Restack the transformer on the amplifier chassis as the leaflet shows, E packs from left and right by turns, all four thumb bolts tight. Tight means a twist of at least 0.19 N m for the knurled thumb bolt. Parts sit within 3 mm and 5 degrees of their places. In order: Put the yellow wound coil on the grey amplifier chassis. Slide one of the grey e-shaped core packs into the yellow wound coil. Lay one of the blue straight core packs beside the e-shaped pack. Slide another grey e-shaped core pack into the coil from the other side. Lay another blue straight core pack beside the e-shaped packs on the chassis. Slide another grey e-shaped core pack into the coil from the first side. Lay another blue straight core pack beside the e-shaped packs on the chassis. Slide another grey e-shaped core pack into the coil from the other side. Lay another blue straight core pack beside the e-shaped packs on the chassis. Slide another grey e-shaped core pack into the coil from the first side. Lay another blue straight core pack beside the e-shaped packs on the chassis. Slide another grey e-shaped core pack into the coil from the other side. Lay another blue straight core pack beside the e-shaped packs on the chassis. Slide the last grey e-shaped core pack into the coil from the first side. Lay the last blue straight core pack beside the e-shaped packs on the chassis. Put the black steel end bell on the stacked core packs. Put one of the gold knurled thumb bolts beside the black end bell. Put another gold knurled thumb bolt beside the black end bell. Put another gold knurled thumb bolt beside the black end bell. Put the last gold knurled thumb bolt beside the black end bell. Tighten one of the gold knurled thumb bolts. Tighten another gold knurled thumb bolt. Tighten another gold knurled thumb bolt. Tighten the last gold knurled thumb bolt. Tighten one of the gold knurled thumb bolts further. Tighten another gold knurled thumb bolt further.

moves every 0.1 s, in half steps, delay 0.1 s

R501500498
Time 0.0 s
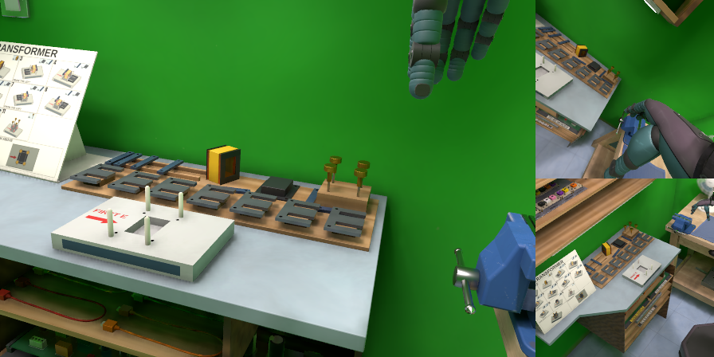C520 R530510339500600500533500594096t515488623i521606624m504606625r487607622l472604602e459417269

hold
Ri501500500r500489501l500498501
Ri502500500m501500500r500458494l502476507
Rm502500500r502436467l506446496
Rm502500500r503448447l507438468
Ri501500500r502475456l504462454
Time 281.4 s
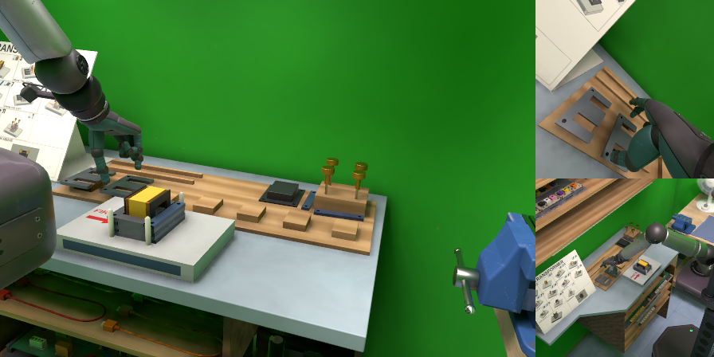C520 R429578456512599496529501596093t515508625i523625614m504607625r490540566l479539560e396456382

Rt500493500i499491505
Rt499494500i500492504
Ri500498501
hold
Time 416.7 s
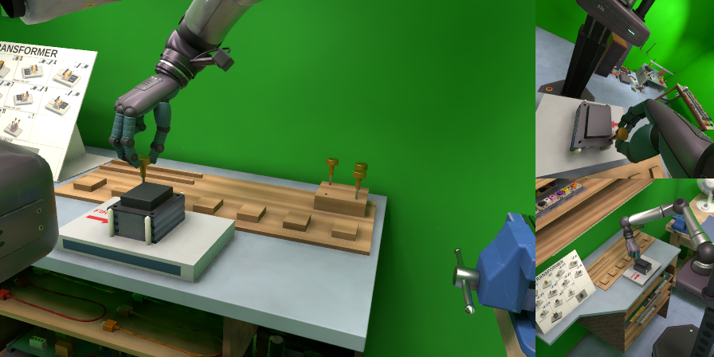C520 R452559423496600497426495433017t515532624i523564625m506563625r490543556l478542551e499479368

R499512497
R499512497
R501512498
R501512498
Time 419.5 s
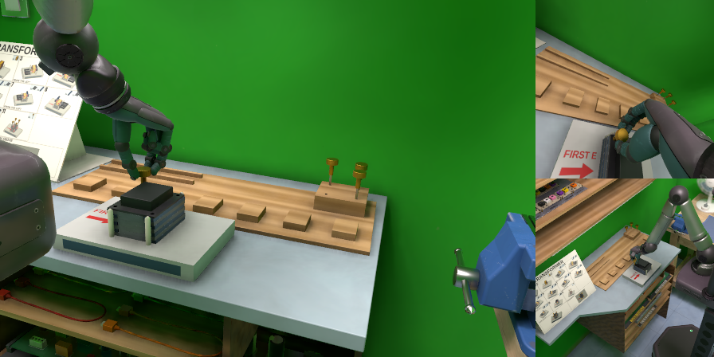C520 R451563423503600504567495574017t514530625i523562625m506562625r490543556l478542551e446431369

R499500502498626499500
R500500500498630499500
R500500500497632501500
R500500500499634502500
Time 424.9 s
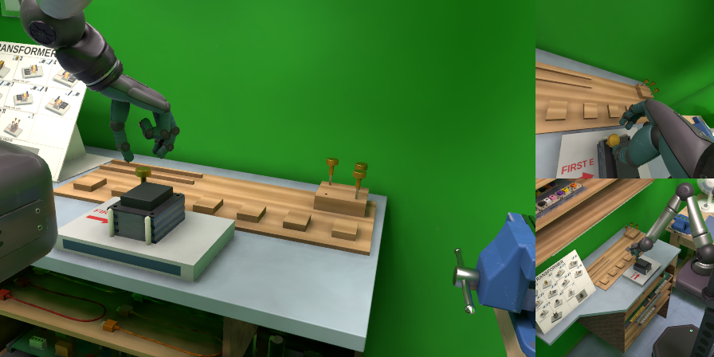C520 R452556423503600505573495568036t515521625i523572625m506572625r490540566l479539560e476441363

R573500516500404500500
R619498527500432500500
R650498536499464502500
R662498538499488502500
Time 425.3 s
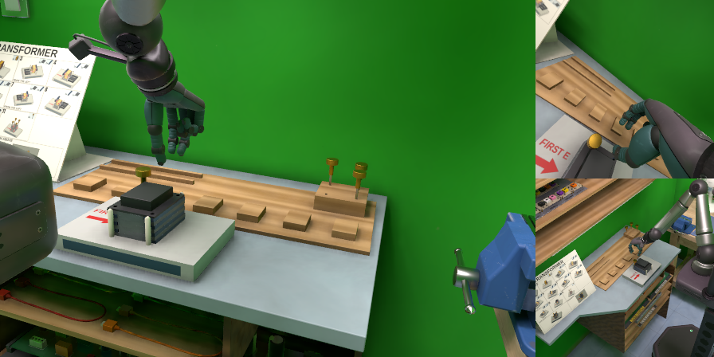C520 R465556427500600505525495597036t515521625i523572625m506572625r490540566l479539560e484438347

R664498540499500502500
R661498542500504500500
R659498541500504500500
R657498540498504499500
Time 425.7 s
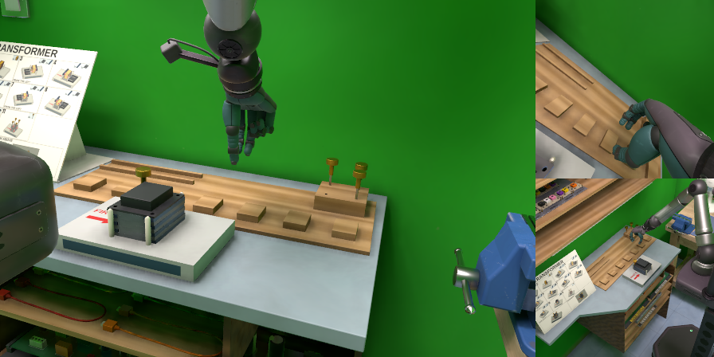C520 R494557434499600504524497597036t515521625i523572625m506572625r490540566l479539560e483437348

R657498540498504499500e480534580
R657496540498504499500
R658498538498504499500
R652500536498504499500
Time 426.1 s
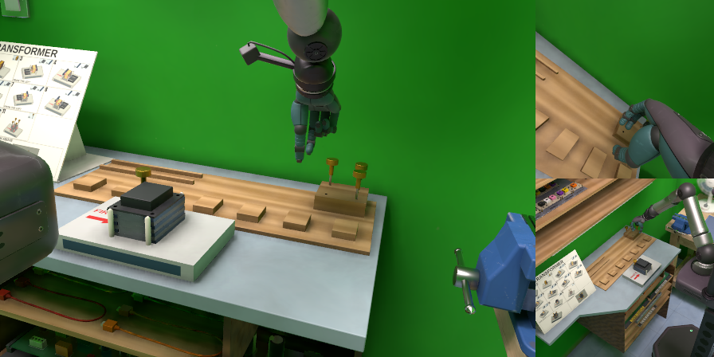C520 R523556442499600502526498597036t515521625i523572625m506572625r490540566l479539560e480443362

R640504535498504499500
R613512527
R572526518
R537530508
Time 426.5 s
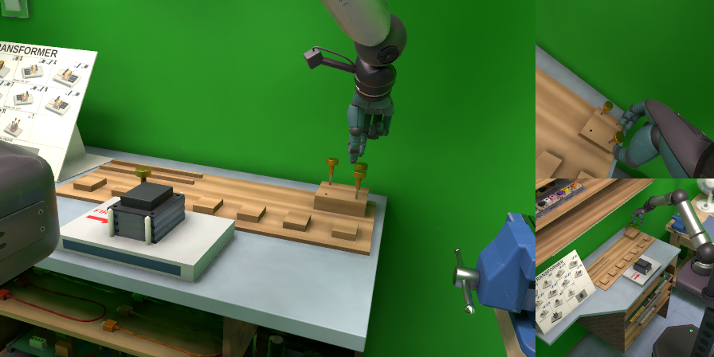C520 R546558448498600500527500596036t515521625i523572625m506572625r490540566l479539560e486457370

R514520503
hold
R498500499
hold
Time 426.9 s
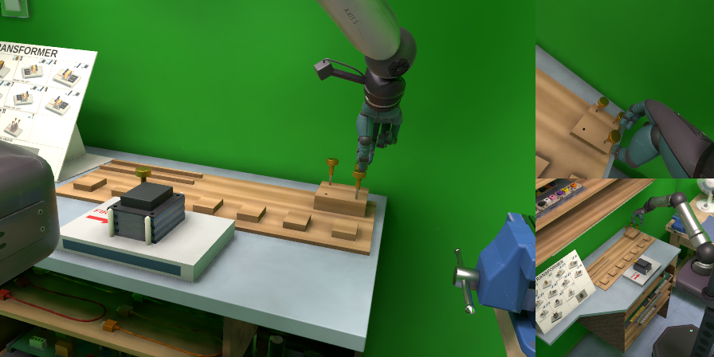C520 R550562448499600501528500596036t515521625i523572625m506572625r490540566l479539560e489463372

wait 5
R496496499
hold
hold
hold
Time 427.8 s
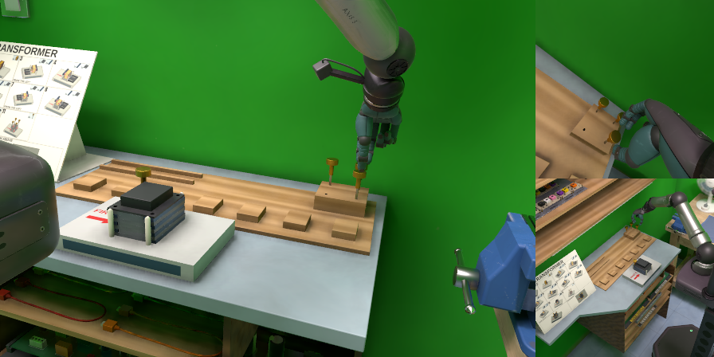C520 R549562449499600501528499596036t515521625i523572625m506572625r490540566l479539560e489463372

R497512501499502497500
R495526503
R493532502
R496528499
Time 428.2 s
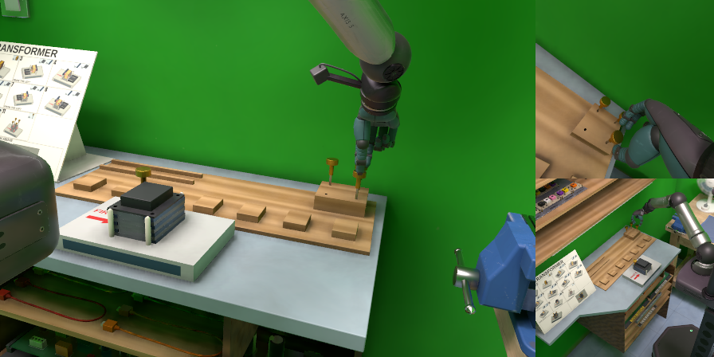C520 R549565449500600500529500596036t515521625i523572625m506572625r490540566l479539560e488464373

R499516497
hold
Rm500501500
hold
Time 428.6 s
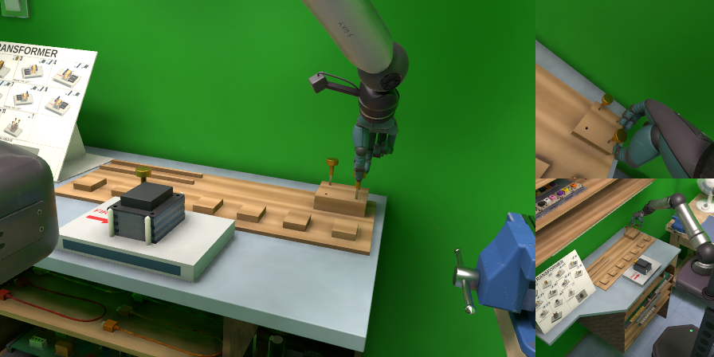C520 R549567449500600501529499596036t515521625i523572625m506572625r490540566l479539560e489466373

hold
Rm501502501
hold
hold
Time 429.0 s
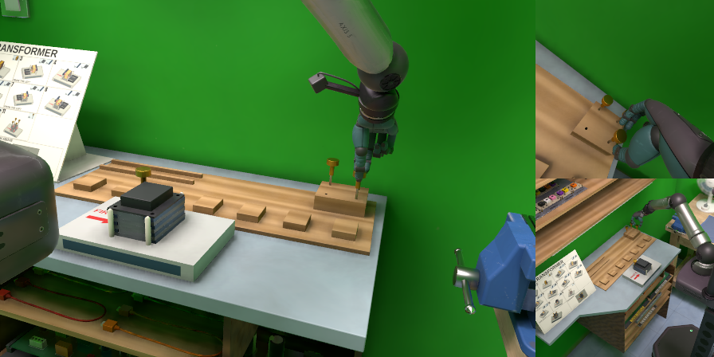C520 R549567449500600501529499596036t515521624i523572625m506572625r490540566l479539560e489466373

Rt500508500i500494500m500493500
Rt500513500i500489500m500488500
Ri500489500m500488500
Rt500503499i500499500m500498499
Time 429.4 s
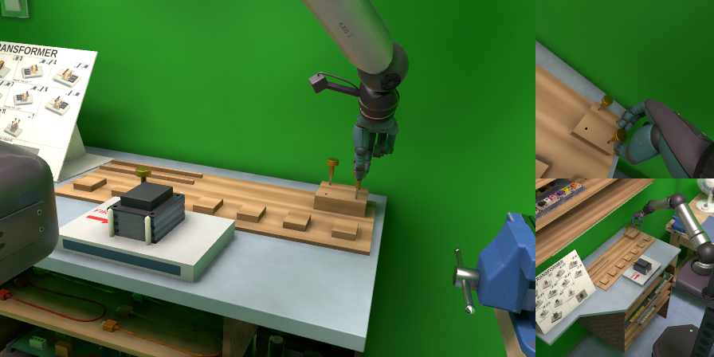C520 R549567449500600501529499596022t515528625i524565625m507565626r490540566l479539560e489466373

Rt501509497i499499499m499499498r500500498l500500498
Rt502518493i499495497m499496496r500500497
Rt502517494i499493497l501500497
R498498499t502516495m500494498r500500497
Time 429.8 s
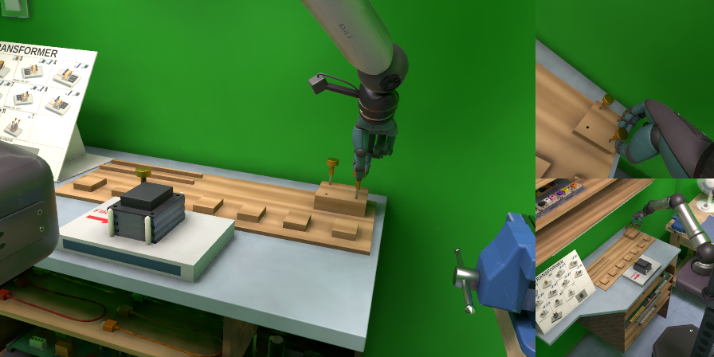C520 R549568449500600500529500596018t515531624i523565625m506563624r490540564l479539558e489466373

Rt501516495i499490497m500492498r500500497l501501497
hold
Rt501517495r500500497l500500498
Rl500500498
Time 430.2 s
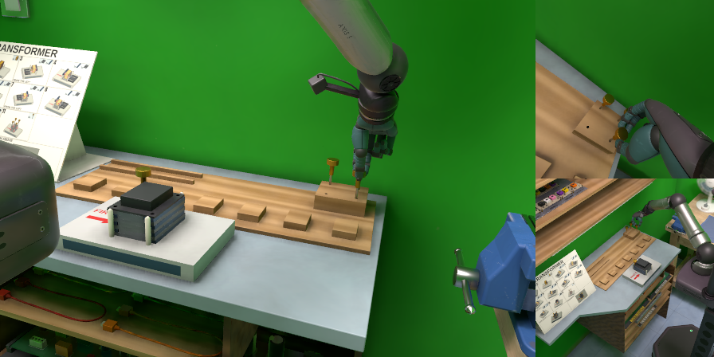C520 R549568449500600500529500596017t515531624i524564624m506563624r490540561l479540555e489466373

Rr500501497l500500498
R498494499
R498476499r500501498l500501498
R497454497500498500500
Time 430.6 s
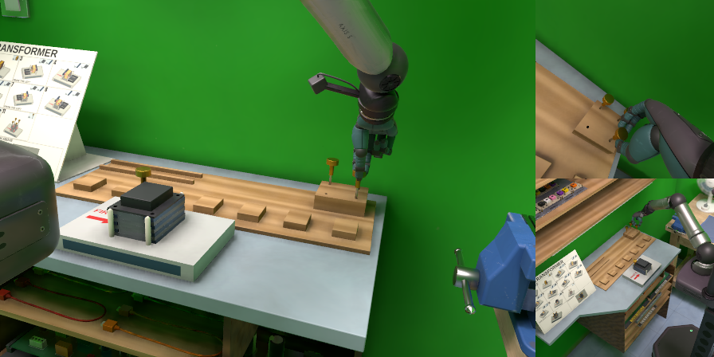C520 R549567449500600500529500596017t515532624i524564624m506563624r490541558l479540553e489466373

R492422493500494500500i498490497r500501498e476456496
R479410482500484500500e476444483
R443426457500456500500t502519494m500492497l500501499e492434455
R403458430499426502500t502519493i498489497r499501499
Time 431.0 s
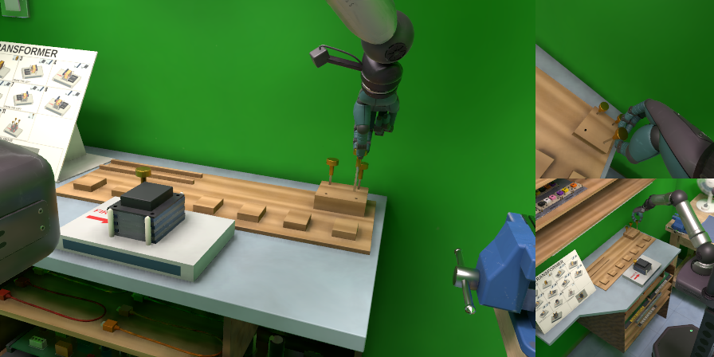C520 R547555448500600500522500597017t515532624i524564624m506563625r490542556l478541551e486459371

R380480411499408502500
R373486407501400503500
R371486406501398503500
R369488405501398503500
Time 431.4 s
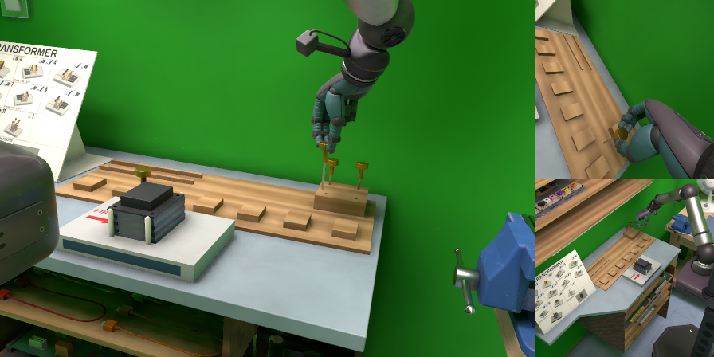C520 R526550433500600500468500595017t515532624i523565625m506563625r490542556l478542551e488448359

R369488405501396504500
R368488409499394504500
R368486416499390504500e473474497
R367486426499388504500e466476512
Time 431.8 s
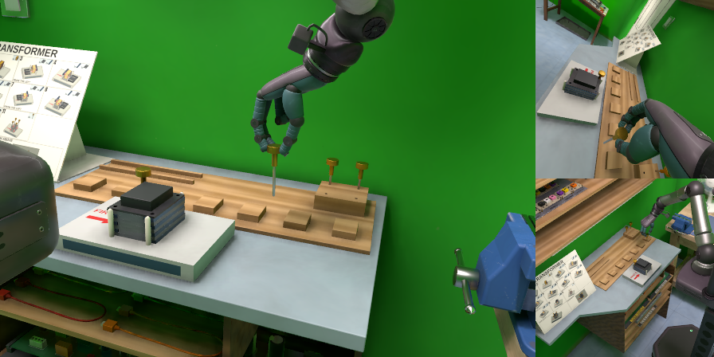C520 R503548417499600500418499557017t515532624i523565625m506563625r490542556l478542551e486442351

R366486440499384504500
R372488455497384503500
R376486473497382503500
R381486485497382501500
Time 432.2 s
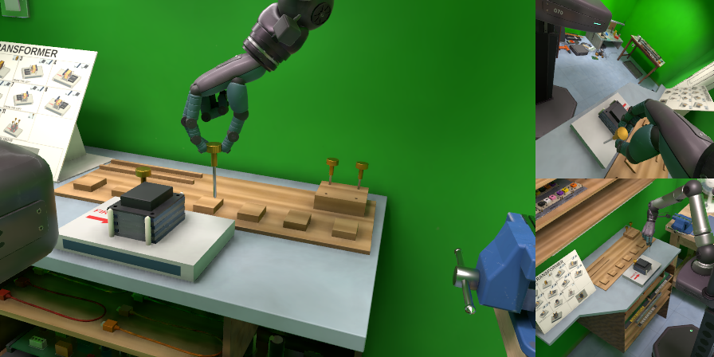C520 R480546407498600499400498490017t515532624i523565625m506563625r490542556l478542551e480437354

R383486497497382501500
R386486502496382501500
R389486505496384501500
R391488505497386501500e431504555
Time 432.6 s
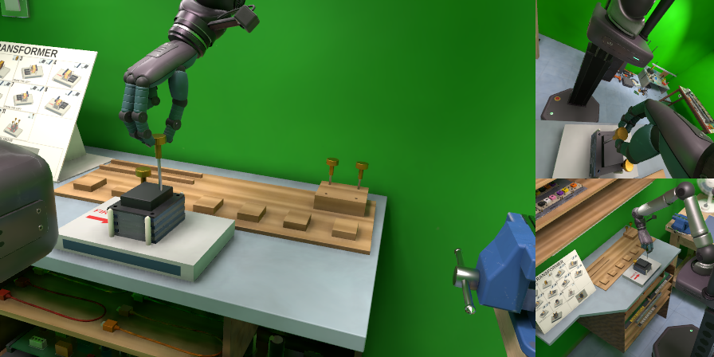C520 R460544406499600496433497426017t515532624i523565625m506563625r490542556l478542551e471437363

R401500505497396501500
R417512504497414501500
R445528500497444501500
R473534499500472500500
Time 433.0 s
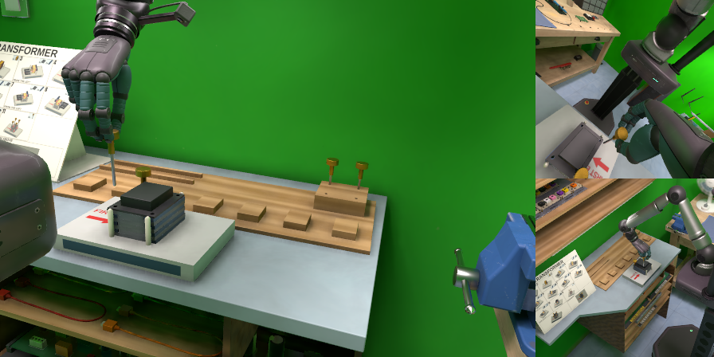C520 R443544407502600495487495401017t515532624i523565625m506563625r490542556l478542551e460438372

R492526497500490500500
hold
hold
hold
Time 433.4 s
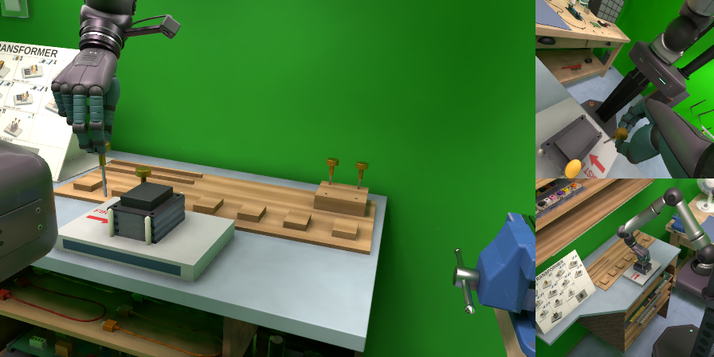C520 R440548407502600494495495400017t515532624i523565625m506563625r490542556l478542551e458441375

hold
hold
R503498497
R506500496
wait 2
R501498498
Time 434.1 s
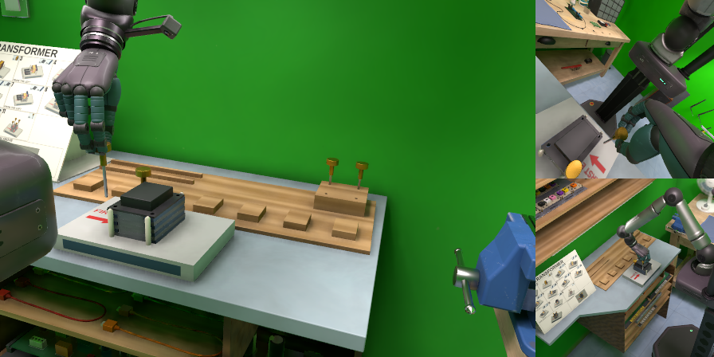C520 R441549407502600495495495400017t515532624i523565625m506563625r490542556l478542551e458441375

hold
R501498498
R509498492502500501500
R520498486501500503500t501518494i498488496r500501500
R525500481503500505500
R525504483
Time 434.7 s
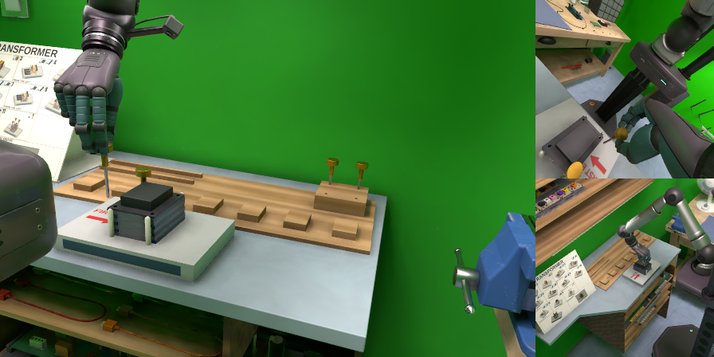C520 R442549406501600495495495400017t515532624i523564625m506563625r490543556l478542551e459440374

R517504487501500504500e522504492
hold
hold
hold
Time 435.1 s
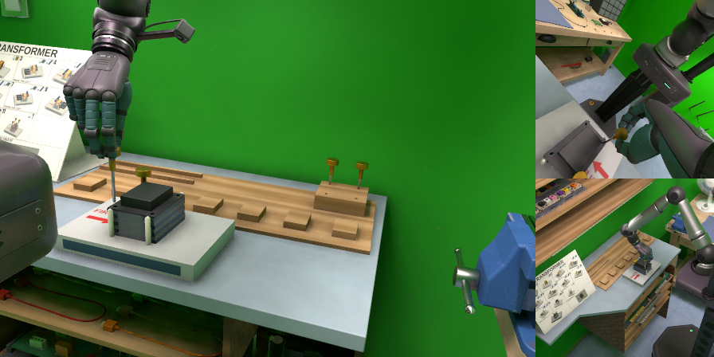C520 R445549404499600496495495400017t515532624i523564625m506563625r490543556l478542551e462440373

R501500496
hold
R501504496
R501504498
R501506498
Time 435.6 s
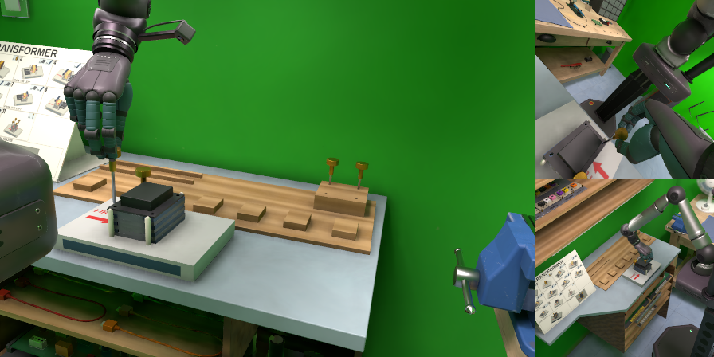C520 R445550404499600495495495400017t515532624i523564625m506563625r490543556l478542551e462440373

R501506498
R501508498
R501510498
R501510498
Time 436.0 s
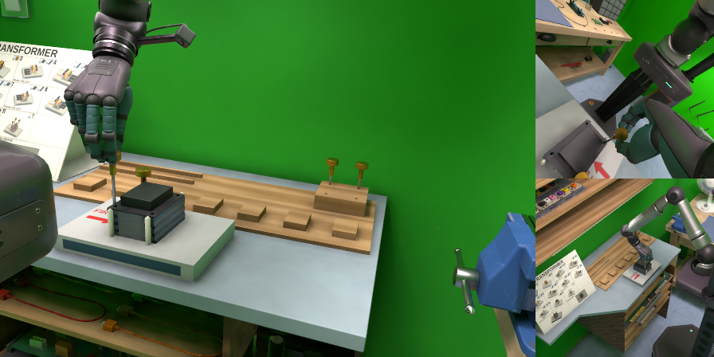C520 R445551404499600495495495400017t515532624i523564625m506563625r490543556l478542551e462441373

R501512498
R501512496
R501512496
R501512498
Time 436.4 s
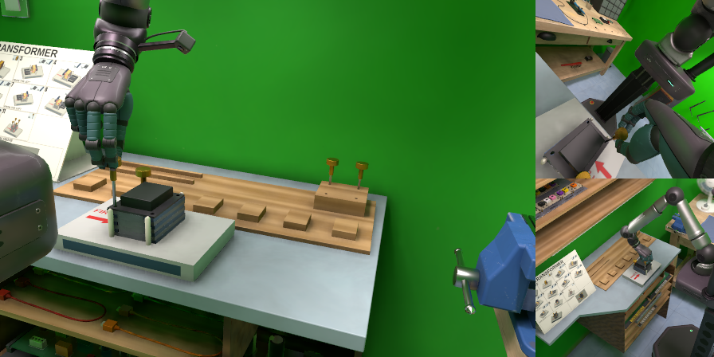C520 R445553404499600495495495400017t515532624i523564625m506563625r490543556l478542551e463442375

R501512498
R501512498
R501512498
R501512498
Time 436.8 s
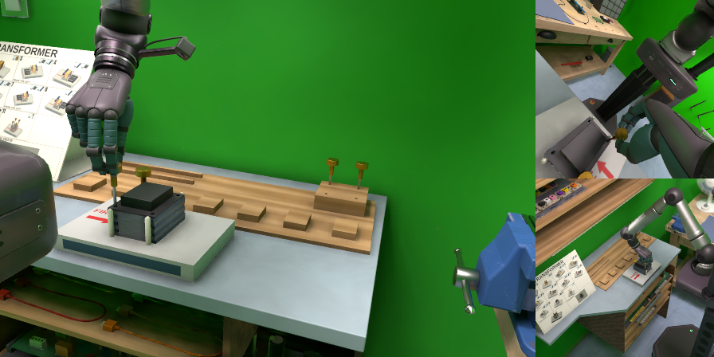C520 R445556404499600495495495400017t515532624i523564625m506563625r490543556l478542551e463444376

R501512498
R501512496
R501512496
R501514496
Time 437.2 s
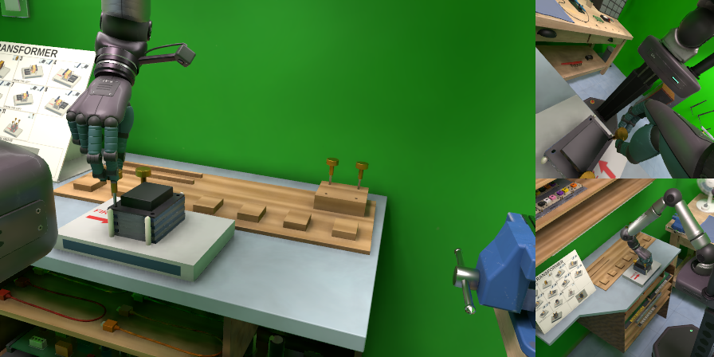C520 R445558404499600495495495400017t515532624i523564625m506563625r490543556l478542551e463445377

R501514498
R501512498
R501512498
R501512498
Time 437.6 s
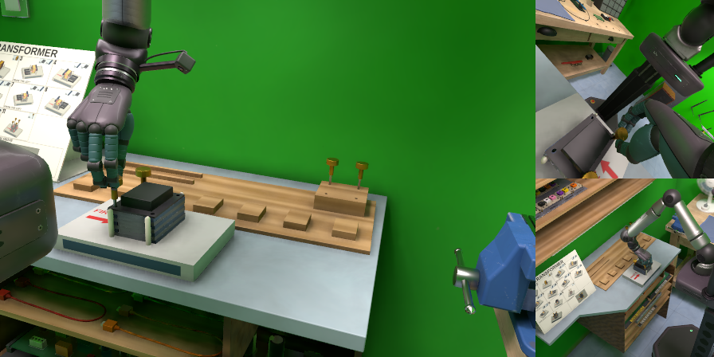C520 R445561404499600495495495400017t515532624i523564625m506563625r490543556l478542551e464447378

R501512498
R501510498
R501508496
hold
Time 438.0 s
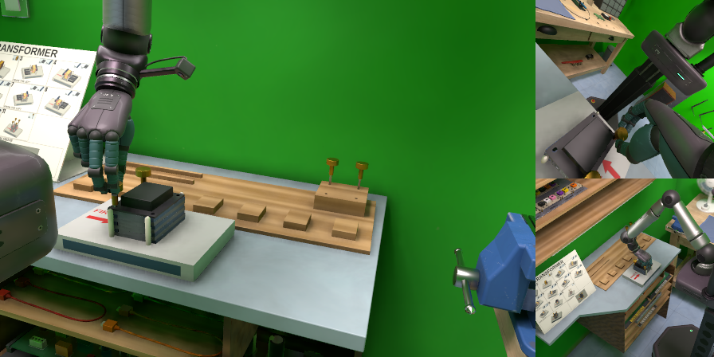C520 R445563404499600495495495400017t515532624i523564625m506563625r490543556l478542551e464448379

hold
R501500498500528500500
R501500498502558501500
R503500497502592501500
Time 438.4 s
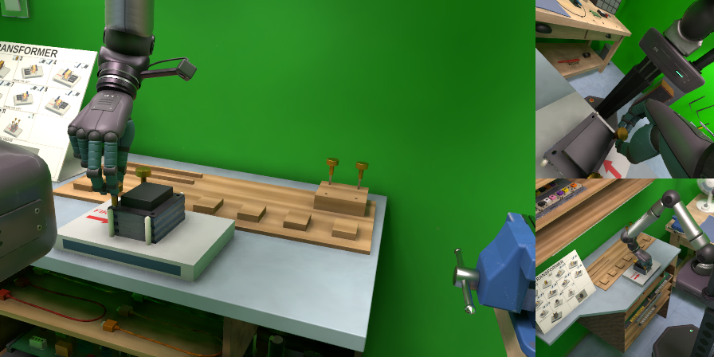C520 R445563404499600495487495401017t515532624i523564625m506563624r490543556l478542551e464448379

R503500497502614501500
R503500497499630502500
R501500496499634502500e549474434
R501500496501636503500
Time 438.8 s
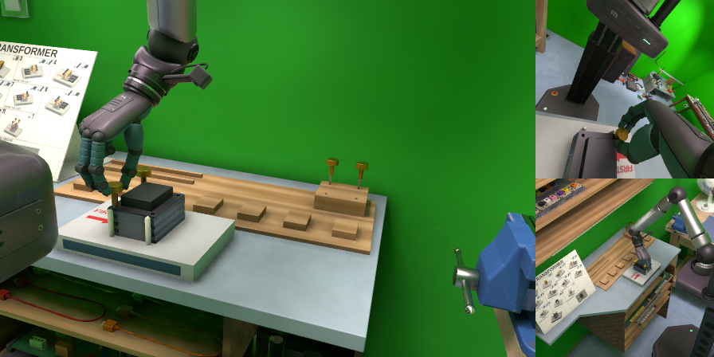C520 R446563404496600498427496432017t514531624i523564625m506563624r490543556l478542551e473447372

R501500496501636503500
R501498496501636503500
R499498497499634502500e528466417
R499500497500632500500
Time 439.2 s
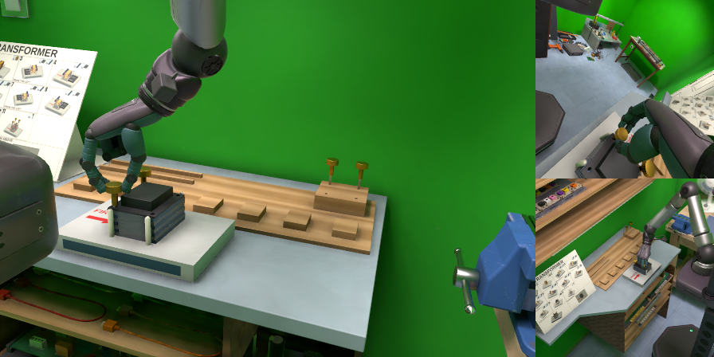C520 R446563404495600502401495509017t514531624i523564625m507563624r490543556l478542551e480440358

R498500499502630501500
R499502496500616500500
R500502494498598499500t502521493i499490497m499495498e640610372
R500502494498586499500e644652384
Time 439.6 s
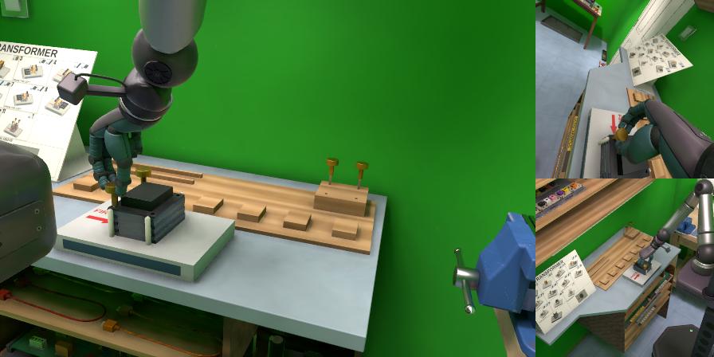C520 R446564404498600505435495576017t513530624i523563624m506562624r490543556l478542551e490440341

R499500496500592500500e618660424
R501498498503604499500t506518494m500491497e567620495
R499498502504616499500e512558576
R497498503504622499500t505516495i498487496e479530637
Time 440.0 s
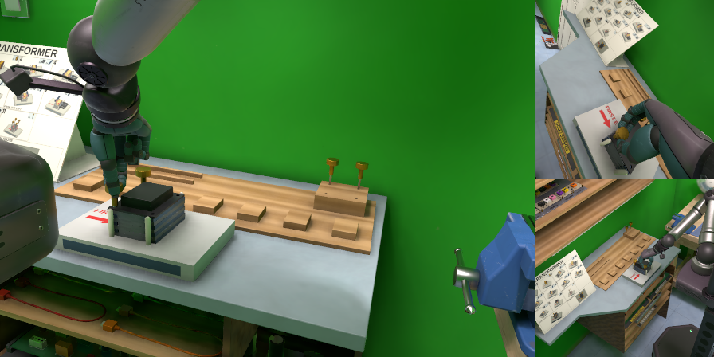C520 R446563403500600503488497599017t514533623i524565625m506564625r490543556l478542551e510463328

R497498503504626499500
R497498503503630499500e450556675
R497500503501632498500t502518494m500493498
R497500501499632497500e422542645
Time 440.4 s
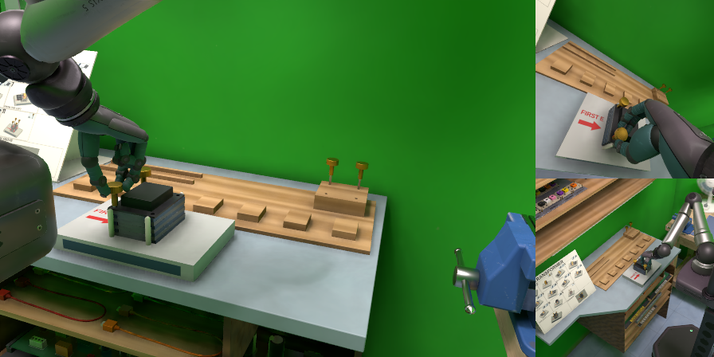C520 R446563403502600503562496579017t516531624i524563625m506562624r490543556l478542551e505470352

R497500501499632497500e403490619
R497500501499634497500e397454592
R497498501501634498500e408450566
R499500502500634500500t502520493e428460543
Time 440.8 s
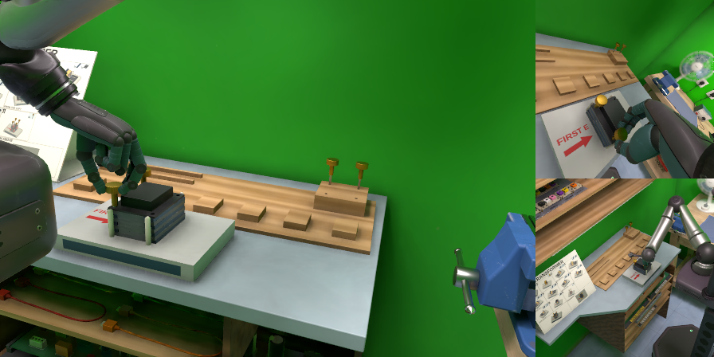C520 R445563404504600499599496509017t515530624i524563625m506562625r490543556l478542551e491471374

R499500502500634500500
R501498503500634500500
R501500503500634500500
R503500503500634500500
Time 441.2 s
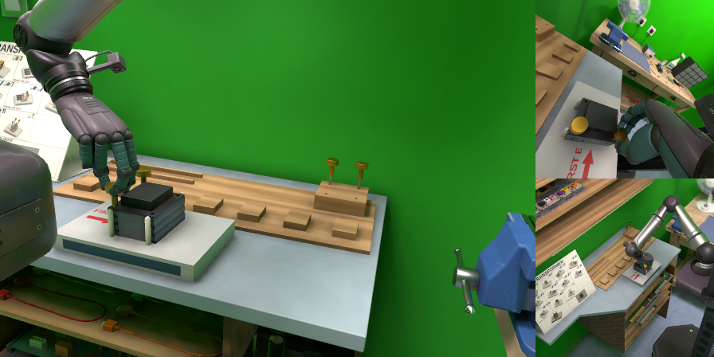C520 R445563404503600496574495433017t515530624i524563625m506562625r490543556l478542551e482467380

R504500501502634501500
R504500501501634503500e559528457
R504498501501628503500e567530445
R504498501501616503500
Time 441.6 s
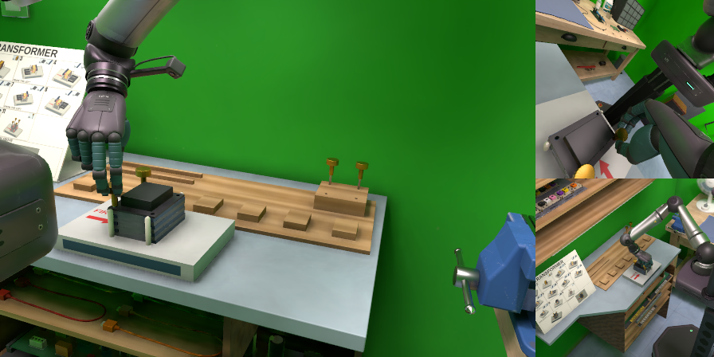C520 R445563404499600495502495400017t514530624i524562625m506562625r490543556l478542551e489471376

R503500499500590500500
R503498499500552500500
hold
Rt506521493m500494497
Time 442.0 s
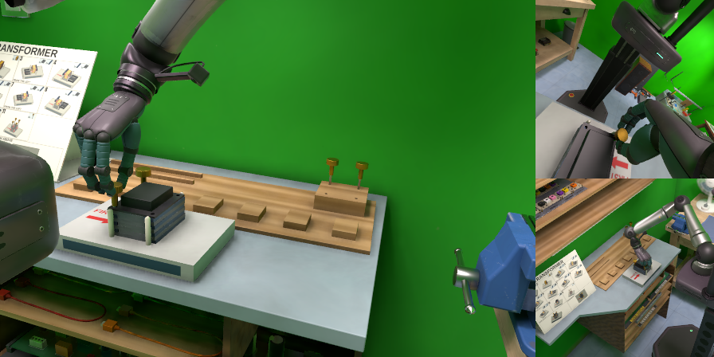C520 R445563404497600496454495411017t513530624i524562625m506562625r490543556l478542551e498473367

hold
hold
R501498498500500500500
hold
hold
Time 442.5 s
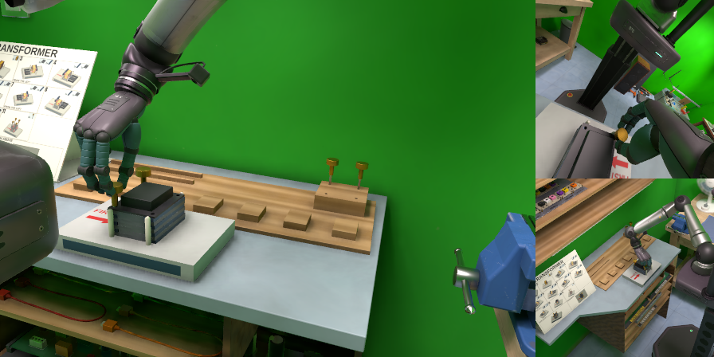C520 R445563404497600496454495412017t514530624i524562625m506562625r490543556l478542551e498473366

hold
Rt503514496i498493497m500496498
Rt501503499i500498499m500499499
Rt500498500i500502500m500502500
Rt500497500i500504500m500504500
Rt501495500i500507501m500508501r500499501l500500501
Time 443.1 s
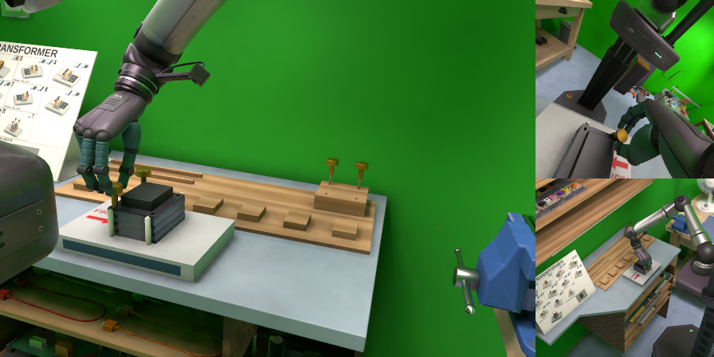C520 R445563404497600495453494412021t513527624i524563624m506563625r490543556l478542551e498473366

Rt501494500i500507501m500508501r500498503l500498504
Rt501496500r500497505l501497504
Rm500502500r500499506l501499504
Ri500501500r500499504l501500502
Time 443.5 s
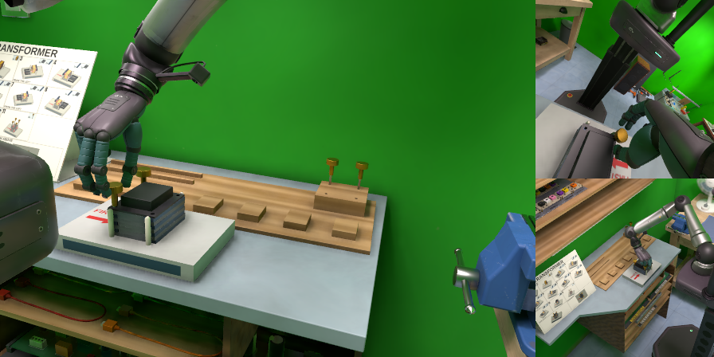C520 R446563404497600495454494412034t514522624i524570625m506571626r490541560l478539554e498473366

Rl500500502
Rr500500502l500500502
Rr500500502
Rr500500502l501500502
Rr500500502
Rl500500502
Rl500500501
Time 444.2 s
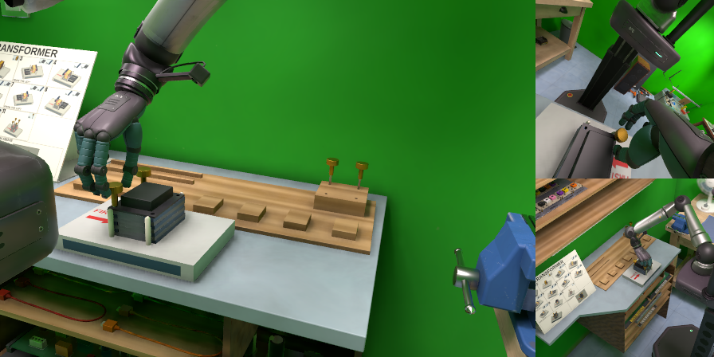C520 R446563404497600496454495412035t514522624i524571625m506571625r490540566l478539559e498473367

R499500497502500501500
hold
hold
R499498497
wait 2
R501470498501492498500t501502500i500499500m500499500
